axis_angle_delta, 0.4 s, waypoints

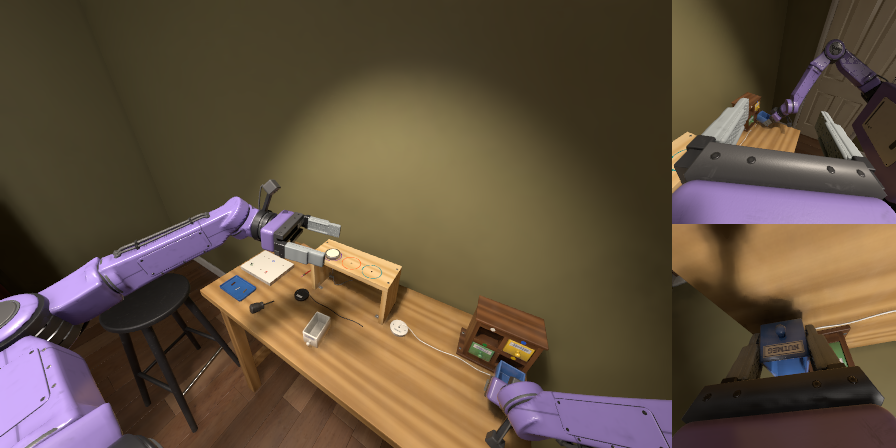R 573 -210 865, 57 -13 -81, 22 97 0, 59. L 457 226 1267, 17 -98 -12, -98 -17 0, 94. Base. Camera 131 41 1521, 78 40 -49, 45 -89 0

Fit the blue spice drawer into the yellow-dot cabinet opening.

right position: 0.4 0.0 0.0; rotation: -0.19 -0.96 -0.19 0.2; gripper: 4.9
left position: 0.0 0.0 0.0
base: 0.0 0.0 0.0
